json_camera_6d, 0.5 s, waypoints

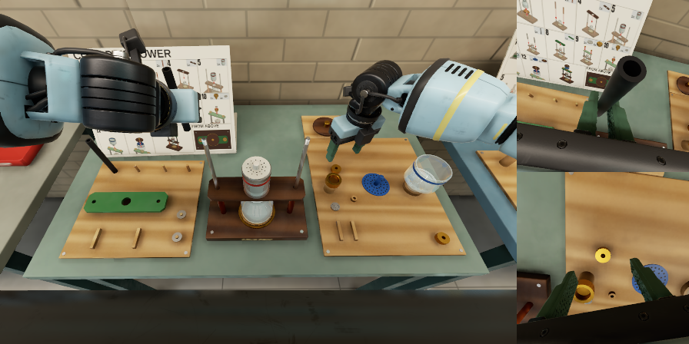R 228 -53 628, -1 57 82, 94 -28 21, 73. L -149 -118 458, 0 -18 98, 100 -1 0, 14. Base. Head 0 55. Camera 570, 0 -57 -82
{"right": {"position": [0.228, -0.053, 0.628], "rotation": [-0.348, -0.770, 0.535, 0.937, -0.280, 0.207], "gripper": 0.073}, "left": {"position": [-0.149, -0.118, 0.458], "rotation": [-0.008, -0.984, -0.179, 1.000, -0.008, 0.001], "gripper": 0.014}, "base": [0.000, 0.000, 0.000], "head": [-0.001, 0.960]}

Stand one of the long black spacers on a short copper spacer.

{"right": {"position": [0.229, -0.053, 0.627], "rotation": [-0.348, -0.770, 0.534, 0.937, -0.280, 0.207], "gripper": 0.073}, "left": {"position": [0.013, -0.113, 0.357], "rotation": [-0.007, -0.984, -0.180, 1.000, -0.008, 0.001], "gripper": 0.000}, "base": [0.000, 0.000, 0.000], "head": [-0.001, 0.960]}
